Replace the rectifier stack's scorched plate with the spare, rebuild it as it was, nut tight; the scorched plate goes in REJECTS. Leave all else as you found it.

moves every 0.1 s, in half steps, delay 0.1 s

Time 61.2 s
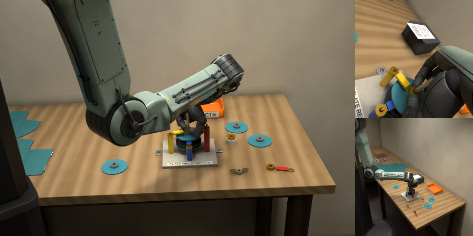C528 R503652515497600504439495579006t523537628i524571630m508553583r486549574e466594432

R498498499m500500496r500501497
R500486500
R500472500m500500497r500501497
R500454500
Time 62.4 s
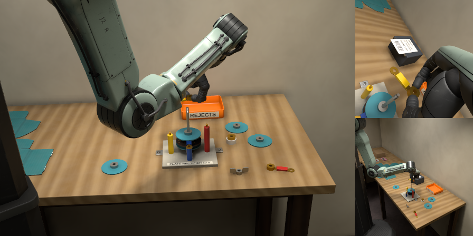C528 R507628521497600504439495579006t523537628i524571631m508554576r486551568e472592439

R538574560
R532580550
R527580542
R523574538
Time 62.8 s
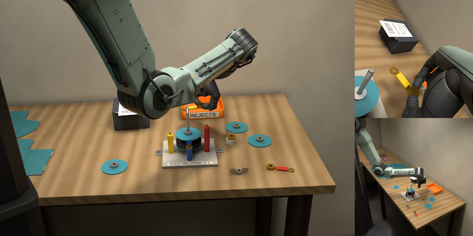C528 R515644534496600503439495579006t523537628i524571631m508554576r486551568e481588449

R520568534
R519564531
R518560526
R513554518
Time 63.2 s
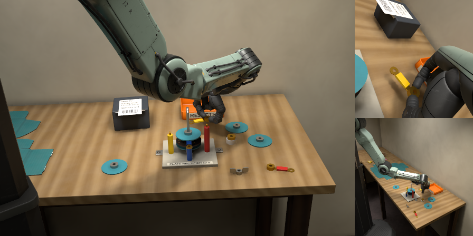C528 R520659542496600503439495579006t523537628i524571631m508554576r486551568e489583458

R507544508
R502534501
R500520500
hold
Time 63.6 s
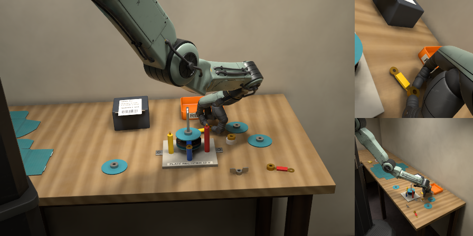C528 R522670545496600504439495579006t523537628i524571631m508554576r486551568e494577465

R500500500
hold
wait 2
Rt500505498i501493497
R500502500t500501500i500499500
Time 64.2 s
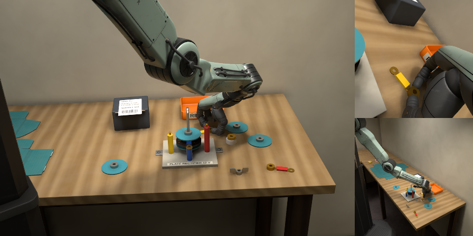C528 R522670545497600504439495579006t523537628i524571631m508554576r486551568e494577464

Rt500499500i500501500
hold
Rt500498500i500501500
Rt500498500i500501500
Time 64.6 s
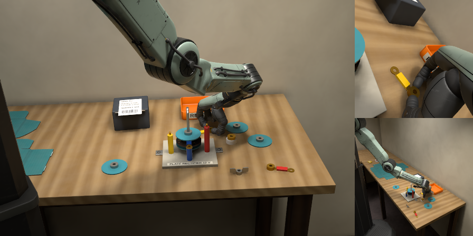C528 R522670545497600504439495579008t523536628i524572631m508554576r486551568e494577464

Rt500494501i499505500
Rt500494501i499509499m500499506r500498505
Rt500494501i499509500m500499507r500497508
Ri500504500m500500507r500497508
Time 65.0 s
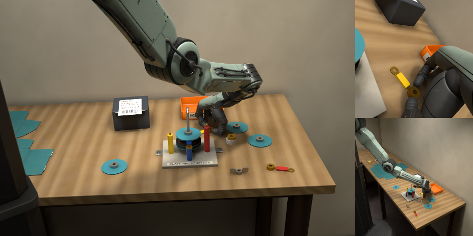C528 R522670545497600504439495579017t523531628i523581630m508553581r486549572e494577465

R501490498t500494500i500501500m500500507r500499506
R499462497m500500506r500500504
R494442490499502502500t499500500m500499505
R486438476498506504500t500504500r500500502
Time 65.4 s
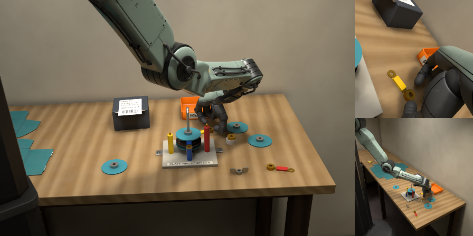C528 R521663544496600504440495580022t522526628i523581630m508553588r486548579e491581460

R481438469497508505500t500505500
R478434465496508507500
R477428462495508509500
R474424456494508511500
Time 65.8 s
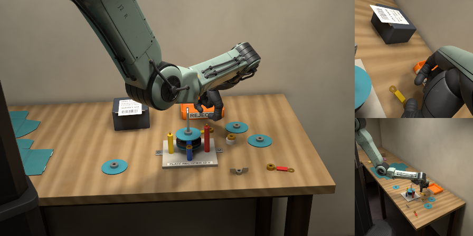C528 R517648536492600502445494583017t522531628i523581630m508552589r486548580e483587450

R469420449493510512500
R464422441493514512500
R460432432491516516500
R458456431490516518500
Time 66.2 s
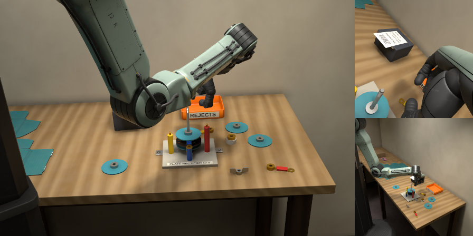C528 R508631523484599499455494589017t522531628i523582630m508552589r486548580e475592441

R466502445492514514500
R479544463494510511500
R489570483
R497578496
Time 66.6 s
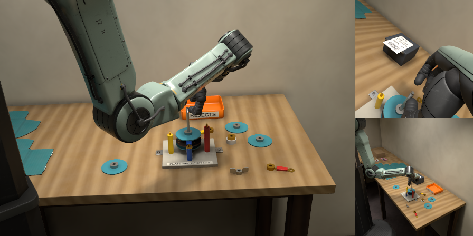C528 R503638514476597497462494592017t522531628i523582630m508552589r486548580e469594434

R500574500
R500564500
R501548498
R501530498
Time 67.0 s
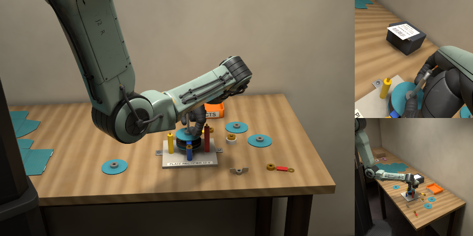C528 R503652514476597496462494592017t522531628i523582630m508552589r486548580e469594434

R500512500
hold
Ri500499500
Rt500504499i500494498m500500498r500500498
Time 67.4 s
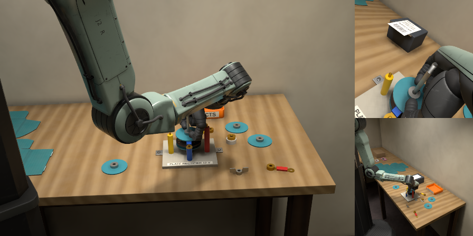C528 R503654514476597496462494592017t522531628i523581630m508552589r486548580e469594434

Rt501512496i502488495m500500496r500500496
Rt501515495i502486494
Rt501515495i502487495m500500496r500500496
Rt501515494i502487495m500500496r500500497
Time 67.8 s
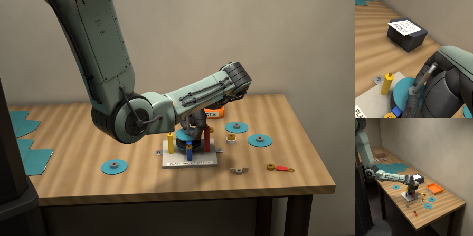C528 R503654514476597496462494592007t523537627i524574628m508552585r486548576e469594433

R499502502t502516493i503485494m500500496r500500497
Rt502518491i503483491m500500496r500501497
R499500502t502519490i503482490m500500496r500501497
R498492499t502523488i504479489m500500496r500501497
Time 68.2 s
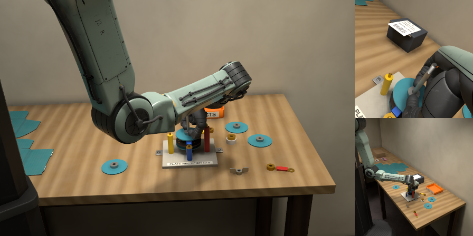C528 R503654514476597496462494592007t523537628i524573629m508552580r486549571e469594434

R498486499t502524488m500501497r500501497
Rt502525487i504479489m500501498
R500496500
Rt504524486i503479487m500501499r500502499
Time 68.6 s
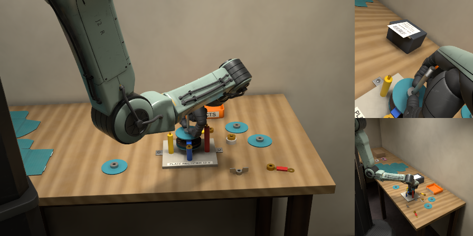C528 R503652514476597496462494592006t521538629i526573631m508553577r486550569e468594433

hold
R499494502
R500478500
R500458500
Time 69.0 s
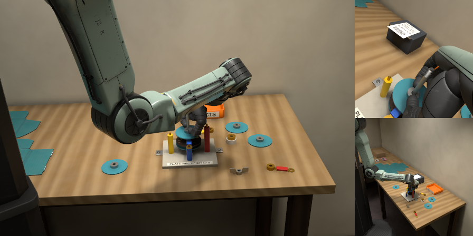C528 R503650514476597497462494592007t522538630i524573630m508554576r486552568e468594433

R499442502
R499432502
R500426500
R500426500497500501500
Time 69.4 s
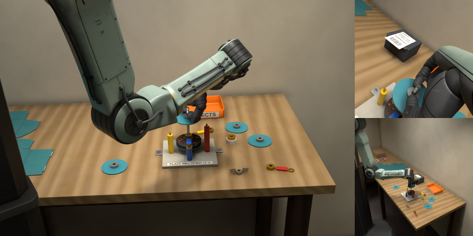C528 R503635514477597497462494592007t523538630i524573630m508554576r486552568e469594434

R504430502492500498500
R517444498489500496500
R548478488
R574512482
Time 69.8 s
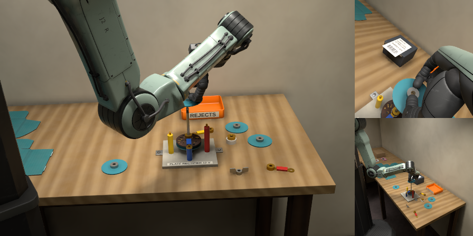C528 R508624513479597491462500593007t523538630i524573630m508554576r486552568e474592437

R583540477499500502500
R579558477
R570570481
R562578484
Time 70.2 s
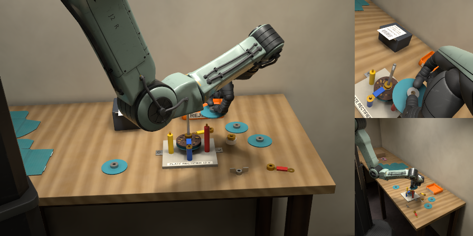C528 R525636508477597491462500593007t523538630i524573630m508554576r486552568e483590440

R557582484
R554582484
R551578487
R548572488
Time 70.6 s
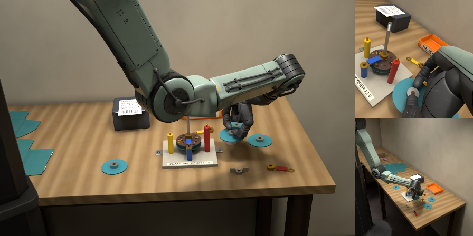C528 R537654505477597491462500593007t523538630i524573630m508554576r486552568e493586442

R538562489
R527554492
R515544497
R505534498
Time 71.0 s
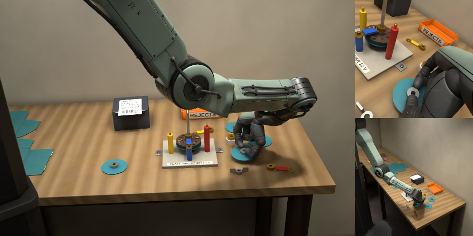C528 R544667503477597491462500592007t523538630i524573630m508554576r486552568e502581445

R500520500
R500508500
hold
hold
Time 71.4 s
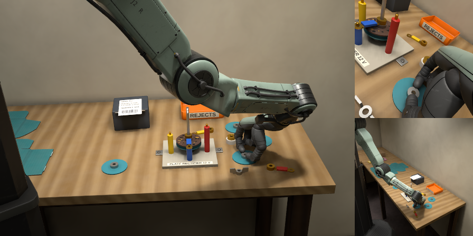C528 R544669503478597491462500593007t524538629i524573630m508554576r486552568e503580446

Rt501515492i503486492
Rt500503499i500497499
R498508499t500499500i500501500
hold
Rt500498500i500501500
